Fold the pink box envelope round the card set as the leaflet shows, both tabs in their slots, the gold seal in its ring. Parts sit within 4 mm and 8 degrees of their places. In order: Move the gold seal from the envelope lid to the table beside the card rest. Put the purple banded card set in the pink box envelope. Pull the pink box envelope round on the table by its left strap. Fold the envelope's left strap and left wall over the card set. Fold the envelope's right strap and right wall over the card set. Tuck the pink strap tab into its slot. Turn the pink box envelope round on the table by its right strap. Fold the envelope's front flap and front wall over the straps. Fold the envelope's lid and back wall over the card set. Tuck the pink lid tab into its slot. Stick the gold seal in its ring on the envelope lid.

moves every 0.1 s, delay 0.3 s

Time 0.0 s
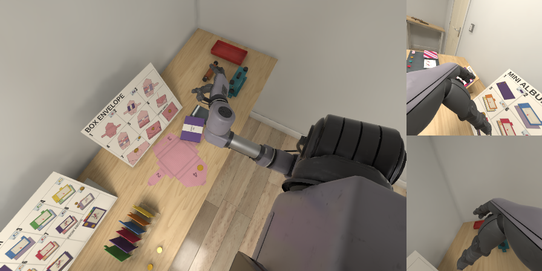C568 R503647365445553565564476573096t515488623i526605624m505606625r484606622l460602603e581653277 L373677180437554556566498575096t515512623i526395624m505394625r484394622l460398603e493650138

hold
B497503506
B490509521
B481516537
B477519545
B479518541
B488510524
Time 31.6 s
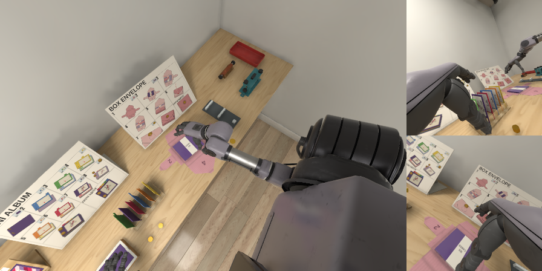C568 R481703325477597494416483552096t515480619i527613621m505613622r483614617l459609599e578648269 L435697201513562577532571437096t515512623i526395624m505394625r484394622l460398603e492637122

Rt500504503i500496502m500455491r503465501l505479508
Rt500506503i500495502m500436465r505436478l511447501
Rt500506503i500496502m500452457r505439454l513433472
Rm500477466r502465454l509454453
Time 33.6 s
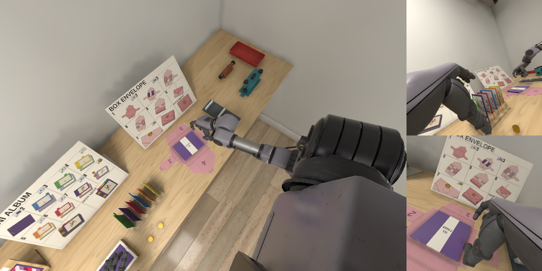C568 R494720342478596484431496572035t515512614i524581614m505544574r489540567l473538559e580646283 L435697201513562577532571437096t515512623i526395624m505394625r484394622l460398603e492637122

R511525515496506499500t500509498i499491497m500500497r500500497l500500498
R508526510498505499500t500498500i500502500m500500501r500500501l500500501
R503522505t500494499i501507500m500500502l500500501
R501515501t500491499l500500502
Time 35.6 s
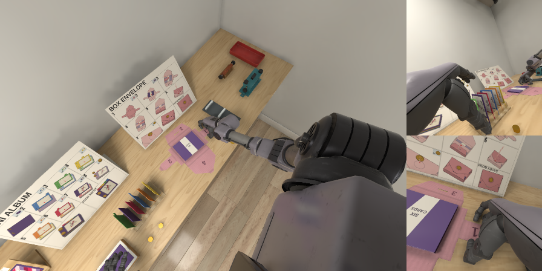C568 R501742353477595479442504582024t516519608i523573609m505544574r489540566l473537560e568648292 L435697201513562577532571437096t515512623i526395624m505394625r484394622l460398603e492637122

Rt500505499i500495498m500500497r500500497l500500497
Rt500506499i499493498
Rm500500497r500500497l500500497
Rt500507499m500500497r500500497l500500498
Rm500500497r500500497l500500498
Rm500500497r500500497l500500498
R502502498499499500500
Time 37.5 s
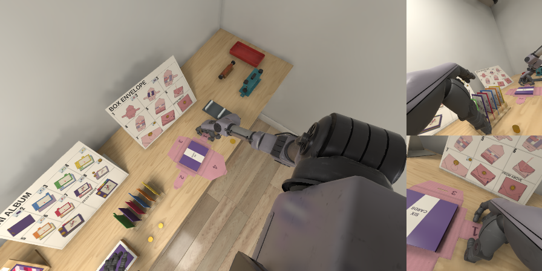C568 R500742344487595473417504556023t516520609i523572610m505544565r488542557l472540552e570646296 L435697201513562577532571437096t515512623i526395624m505394625r484394622l460398603e492637122

R499500495
hold
hold
hold
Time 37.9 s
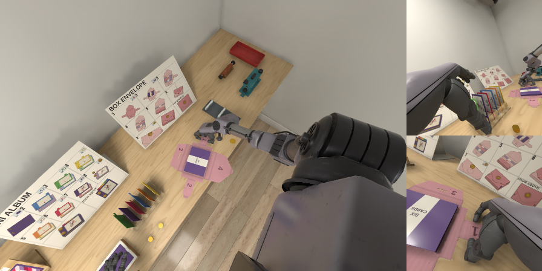C568 R500742339492595470409505540023t516520609i523572609m505544567r488542559l473539553e569646297 L435697201513562577532571437096t515512623i526395624m505394625r484394622l460398603e492637122

Rt500502500i500498500
Rt501500500i500499500
Rt500499500i500501500
R500501500500499500500
Rt500498500i500502500
Rt500498500i500503500
R500500500t500494502i501507502
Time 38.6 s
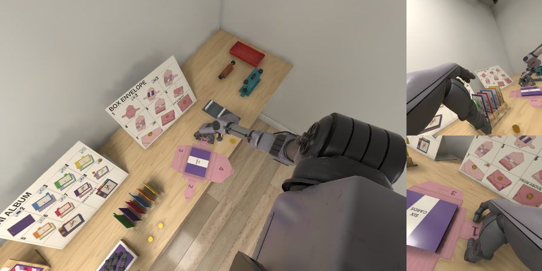C568 R500742339492595470408505540024t516519609i523572610m505544567r488542559l473539553e569646297 L435697201513562577532571437096t515512623i526395624m505394625r484394622l460398603e492637122

Rt500492503i501509503m500499504r500499503l500499503
Rt500493504i501509504m500499505r500499505l500499504
Rt499495503m500500505r500499505l500499505
R501496498500500500500m500500504r500499504
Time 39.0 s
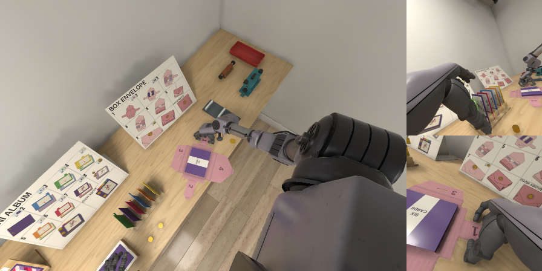C568 R500742339492595470408505539027t516517609i523575609m505544567r488542559l473539553e568646297 L435697201513562577532571437096t515512623i526395624m505394625r484394622l460398603e492637122

R501485497500500501500i500504502
R500471496500499503500t499500500i500500501l500500501
R499461495500497505500t500503498i500497499
R498458491499495507500
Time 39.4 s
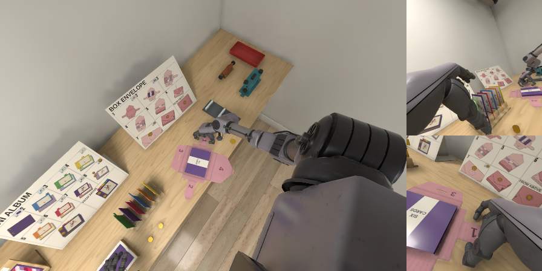C568 R499740339492595470408505539037t516511612i524582613m505543573r489540565l473538558e570646297 L435697201513562577532571437096t515512623i526395624m505394625r484394622l460398603e492637122

R498458489499495508500i500497499
R498457489499495508500t500501500
R498457489499494508500
R497460490499495508500
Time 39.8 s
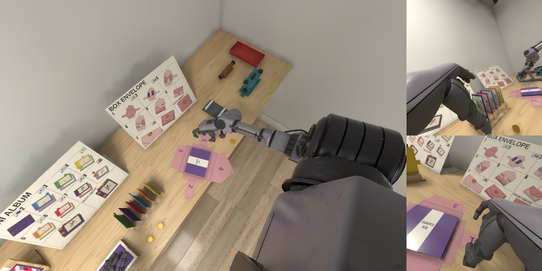C568 R499726336487594470406498535035t515512611i524581613m505543574r489540566l473538559e582642297 L435697201514562577532571437096t515512623i526395624m505394625r484394622l460398603e492637122

R498469492499496507500
R499480495
R499491498499499502500
hold
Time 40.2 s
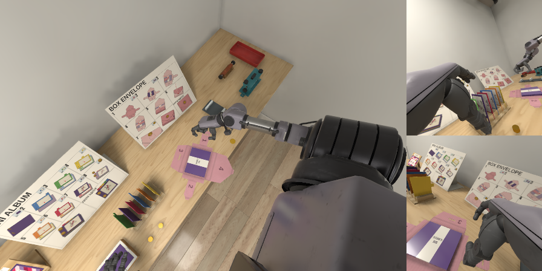C568 R498708332479592468405488528033t515513611i524579613m505543574r489540566l473538559e594635301 L435697201514562577532571437096t515512623i526395624m505394625r484394622l460398603e492637122

hold
hold
hold
hold
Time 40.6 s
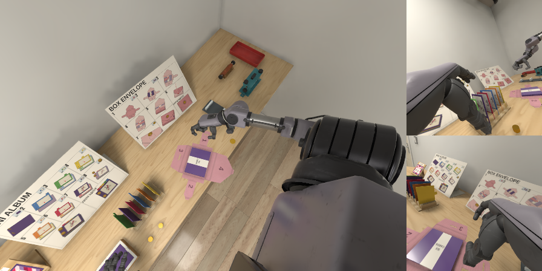C568 R497703330476591467405485526033t515513611i524579613m505543574r489540566l473538559e597631304 L435697201513562577532571437096t515512623i526395624m505394625r484394622l460398603e492637122

B499494502
B496485506
B493473511
B491463515
B490453519
B488445522
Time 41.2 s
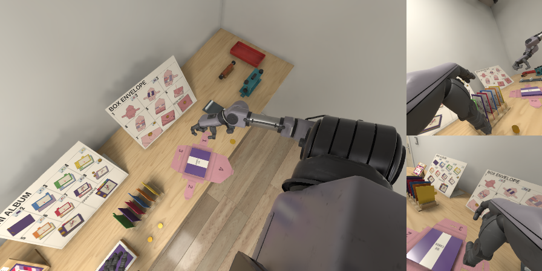C568 R503707332475591467405485529033t515513611i524579613m505543574r489540566l473538559e602635303 L437701205515562577530571436096t515512623i526395624m505394625r484394622l460398603e492641125

B487440524
B486435526
B485434526
B485434526
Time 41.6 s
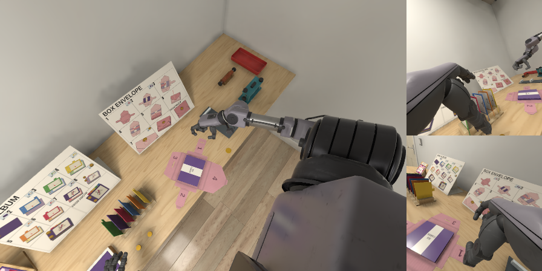C568 R500703335476591467405485527033t515513611i524579613m505543574r489540566l473538559e599632307 L437697206514562577532571437096t515512623i526395624m505394625r484394622l460398603e493637126

B486436526
B487439525
B488444523
B489451520
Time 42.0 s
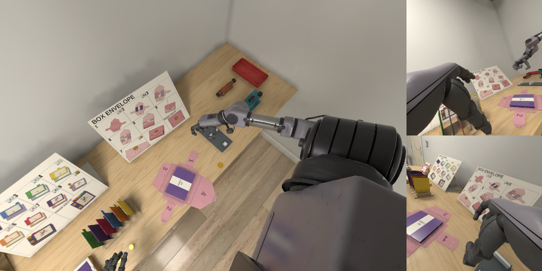C567 R503705332475591467405485529033t515513611i524579613m505543574r489540566l473538559e603633307 L438698205515562577530571436096t515512623i526395624m505394625r484394622l460398603e495638127

B491462515
B493471511
B495481508
hold
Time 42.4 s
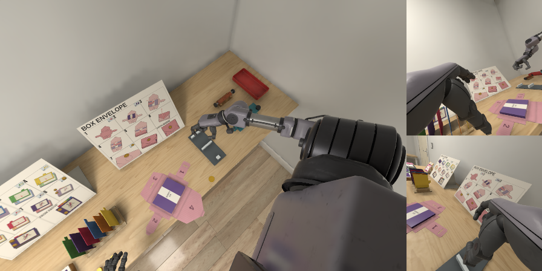C568 R498704336476591467405485529033t515513611i524579613m505543574r489540566l473538559e597632309 L433698208515562577531571436096t515512623i526395624m505394625r484394622l460398603e489637129

hold
hold
hold
hold
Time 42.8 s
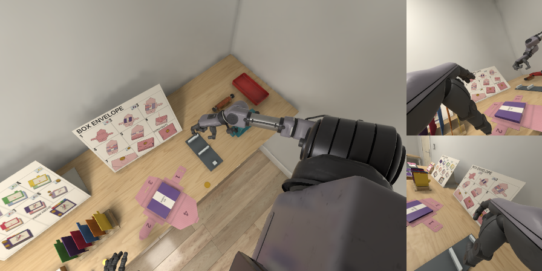C567 R497699337476591467405485528033t515513611i524579613m505543574r489540566l473538559e595627308 L432693209515562577531571437096t515512623i526395624m505394625r484394622l460398603e487633128

hold
hold
Lm500507500r500502500
Lm500533494r502520501l502508504
Lm500555473r504552487l508536505
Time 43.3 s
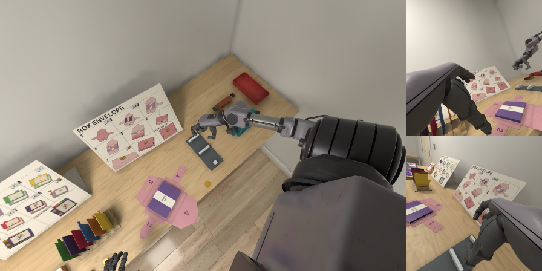C567 R496699336475591467405485528033t515513611i524579613m505543574r489540566l473538559e595627308 L432693209515562577531571436096t515512623i526395624m505394625r484394622l460398603e487633129

Li500501500m500551457r505562457l512560485
Lm500527461r503541447l510553457
Lm500508478r500514461l505526455
Lm500503492r500501484l500505474
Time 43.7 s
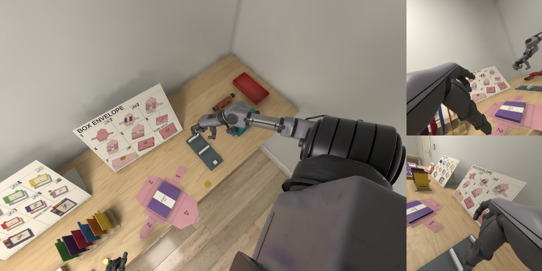C567 R496699336476591467405485528033t515513611i524579613m505543574r489540566l473538559e595627308 L432693209515562577531571436080t515512623i526395624m505440609r487433616l466423610e487633129

Lm500501495r500500495l500499491
R499501499500499500500t500498502i500502502 L500501501t500499500i499506501m500500496l500499496
R493506493503496501500t500497503i500503503 L500507509497501502500t500495501i499509501
R485511486505492503500t500498503 L500513518493502503500t500492501i499511501
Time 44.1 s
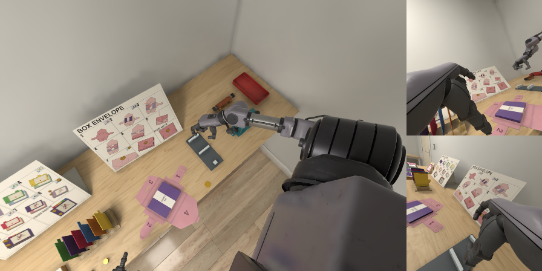C567 R496699336475591467405485528033t515513611i524579613m505543574r489540566l473538559e595627308 L432693209515562577531571436071t515512623i526396624m505457578r489460568l473463564e487633129

R479515480507488504500 L499518525490502504500t500490501i499511499
R476517477508485504500 L499521530489502505500t500490501i499511494
R475519476509485504500 L499523531488503506500t500490496i500508493
R474519475509484505500 L499523532487503506500t500489491i500504493
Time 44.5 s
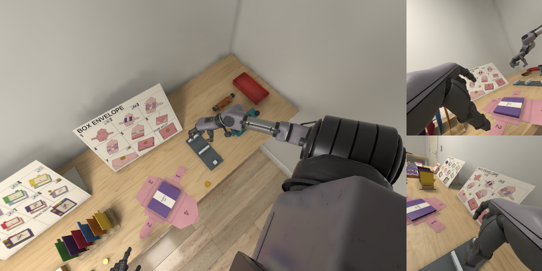C567 R492702333476592469404481520037t515511614i524582616m505543574r489540566l473538559e592631305 L432697213515568572528567431060t515506624i525406626m505457574r489460566l473462560e487635132

R475519476509485505500 L499522531487503505500t500490495i500504498
R475519476509485505500 L500523532487502505500t500486502i499514495m500500498r500500498l500500498
R476519476509485504500 L500524531488502506500t500501500i500500498m500499500r500500499l500500499
R475519475509484504500 L500525530488503506500t500500498i500499500m500500501
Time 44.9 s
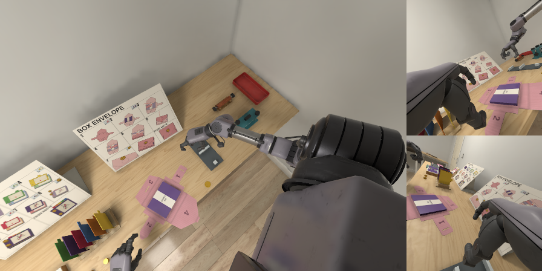C567 R482710322476594476404474495037t515511615i524582616m505543574r489540566l473538559e579640295 L431707226511580559520557420040t515491619i524417618m505457574r489460566l473462560e491642146

R476522477509485505500 L499526527489503505500t501492495i500504500m500500499r500499499l500500499
R477525478508486505500 L500528522490502504500t500503497i500497500m500501500r500500501l500500501
R486527485506491503500 L501527513t500501500i500501499r500500501
R493526493503496501500 L500522504t500496500i500505498m500500498r500500498l500500498
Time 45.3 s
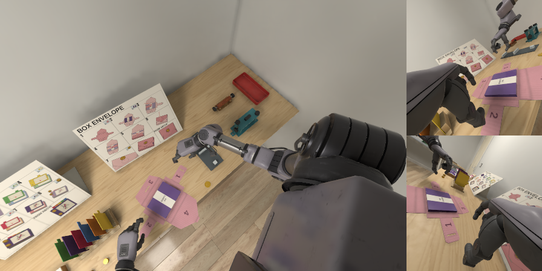C567 R471719312474595483410470470037t515511615i524582616m505543574r489540566l473538559e565645288 L431717239507589545512544411034t515487618i524421616m505456574r489460565l473462559e493647164

R499516499 L500512499t500503499i501496500m500500501r500500501l500500501
R500506500 L500505499t500504497r500500501l500500501
hold
L500500500
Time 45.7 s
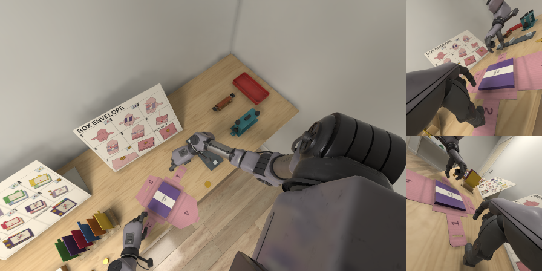C567 R466729307472595486415469458037t515511615i524582616m505543574r489540566l473538559e553647286 L431728243505592538510538408027t516483617i523426615m505457573r489460564l473462558e489647175

hold
hold
R500507500 L499506500
R499512499 L498512500
R498509498 L498512501
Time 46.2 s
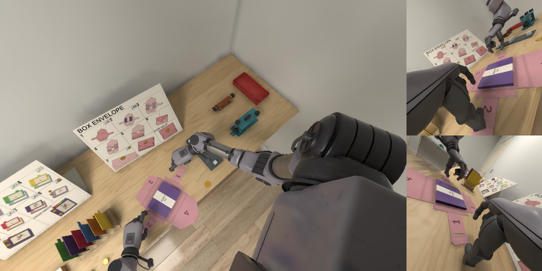C567 R466730307472595487415469458037t515511615i524582616m505543574r489540566l473538559e552647286 L431728243505592538510538408037t515489614i524418616m505457575r489460566l473462560e489647175

R497503497 L499509500
R498501494
R497501493
R498498495 L501503500
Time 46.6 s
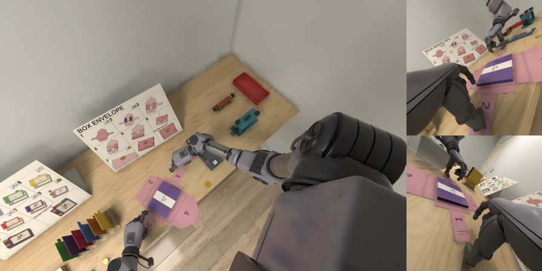C567 R465733307472595486415469458036t515511614i524582616m505543574r489540566l473538559e550647287 L430732243505592538510538408037t515489614i524418616m505457575r489460566l473462560e486647177

R499495497 Lt498502502
R500490498t501500500 Lt498503502
R499486497
R497482495t502501500 Lt497504502
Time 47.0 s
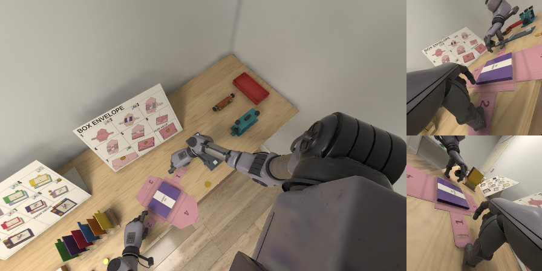C567 R464733305472595487415469458037t515511614i524582616m505543574r489540566l473538559e549647285 L430733243505592538510537408035t517488613i524418616m505457575r489460566l473462560e485647177

R496478492499500500500
R493475487495500500500 Lt497505502
R490473483491500499500
R486475477488499499500t503502499 Lt497505502
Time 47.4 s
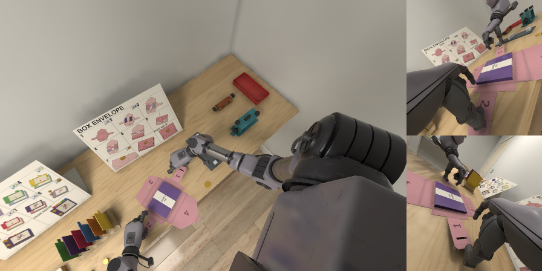C567 R464727304472595487415469458038t514510615i524582616m505543574r489540566l473538559e552647283 L430732243505593538511537408035t517487614i524418616m505457575r489460566l473462560e485647177

R484479472488499499500t504502499
R481485467487500500500
R480493465486500500500 Lt496505502
R481500468487499500500t499500501 Lt496506501
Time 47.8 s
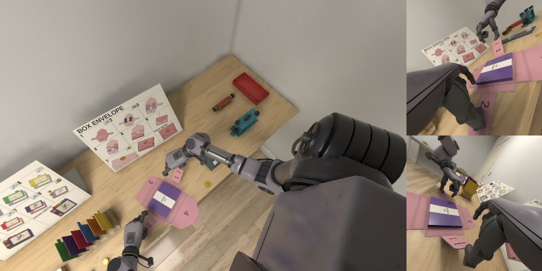C567 R461718299473594480414467460038t514510615i524582616m505543574r489540566l473538559e553648279 L430732243505593537511537408036t516488614i524418616m505457575r489460566l473462560e485647177

R483508471488498500500t498499501 Lt496507501
R485514474489499500500
R488515480490499500500 Lt496507501
R498508498496501500500 Lt496507501
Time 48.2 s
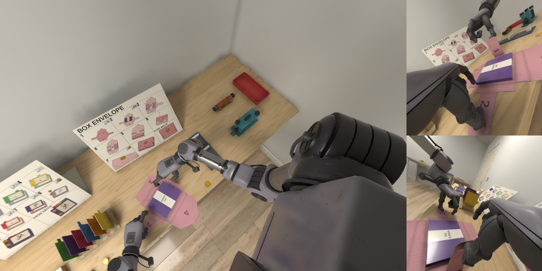C567 R453713284475588461415461466036t517511614i524582616m505543574r489540566l473538559e546648274 L430732243505593537511537408035t516487615i524418616m505457575r489460566l473462560e485647177

R509498517502503500500
R516494527505504499500 Lt496507501
R516494528505505499500 Lt496507502
R515499530505507499500
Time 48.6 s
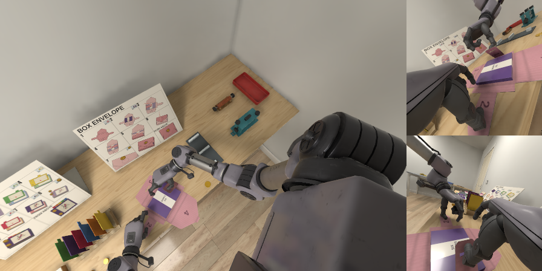C567 R448717276475583450415457471037t516511615i524582616m505543574r489540566l473538559e539647275 L430732243505593537511537408036t516488614i524418616m505457575r489460566l473462560e485647177

R516505532505509499500
R516509533506509499500 Lt496507501
R514509531506509499500
R509505520
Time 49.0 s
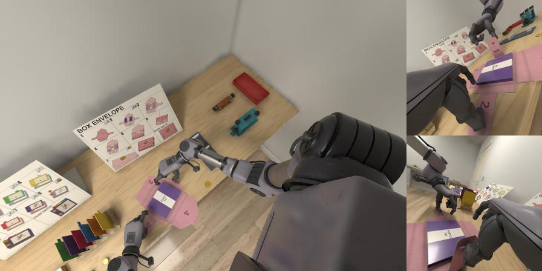C567 R454716288473586458412460474037t516511615i524582616m505543574r489540566l473538559e548648278 L430732243505593538511537408036t516489615i524418616m505457575r489460566l473462560e485647177

R504502507501502500500
Lt496507500
hold
hold
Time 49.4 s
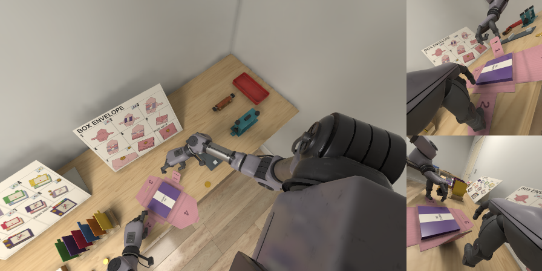C567 R460719300470589467409462482037t516511615i524582616m505543574r489540566l473538559e554647283 L430732243505593537511537408036t515489614i524418616m505457575r489460566l473462560e485647177

hold
R499500499
Lt497506500
R499500499 Lt497507500
R500500499
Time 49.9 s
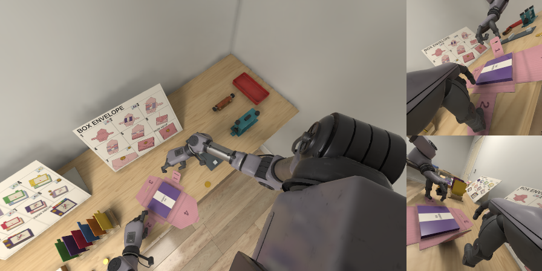C567 R460719301469589467409462482037t516511615i524582616m505543574r489540566l473538559e554647283 L430732243505593538511537408037t515489614i524418616m505457575r489460566l473462560e485647177

Lt497508500
L501503498500501501500
R504505506501500499500 L501497499501500500500t497509500
R510512517503501497500 L502486501501499499500
R515518526504502495500 L506481507503496496500
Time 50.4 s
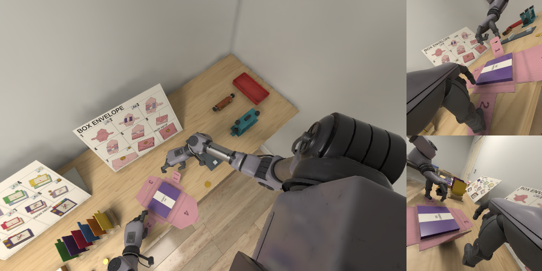C567 R460719300469589467409462482037t516511615i524582616m505543574r489540566l473538559e554647282 L430732244505592538511537408038t515490613i524418616m505457575r489460566l473462560e485647177

R517520529505502495500 L510487515505493492500t502495502
R523520517504499496500 L512495518506490489500t503492502
R531520494502494497500 L513499519506489489500t503492501
R527516475500492499500 L514501519506489489500
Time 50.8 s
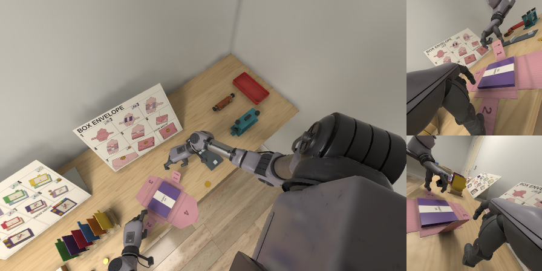C567 R463723307472592471408466482037t516511615i524582616m505543574r489540566l473538559e554647286 L431728245506592539514538408046t512498613i524418616m505457575r489460566l473462560e489647176

R508509466498493501500 L514501519506490489500
R489501466497494503500 L512500519505490489500
R484500466497495504500 L512500518505490489500
R485502468496495500500 L512505516505491490500
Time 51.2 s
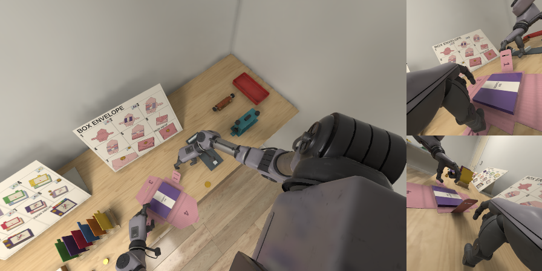C567 R475731306478593472408471475037t515511615i524582616m505543574r489540566l473538559e557646288 L437727253514587548534542416038t515490614i524418616m505457575r489460566l473462560e494648179

R484504469494496494500 L508511511503493493500
R482506474494497488500 L503511506502496497500
R485507479496497485500 L501506502
R490506485498498487500
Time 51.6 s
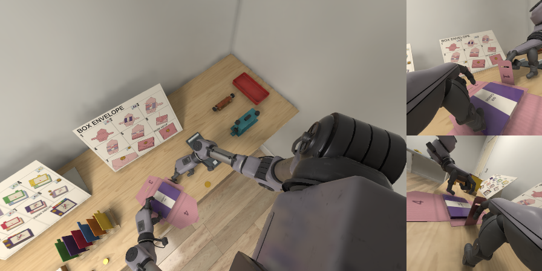C567 R470732292477591466411467470037t515511615i524582616m505543574r489540566l473538559e553647281 L443727261520580557551541425037t515489614i524418616m505457575r489460566l473462560e496648183

R495505490499499492500 Lt498502501
R498504492500500496500
R499503491i500503502 Lt497503502
R500502492500501501500i500504502
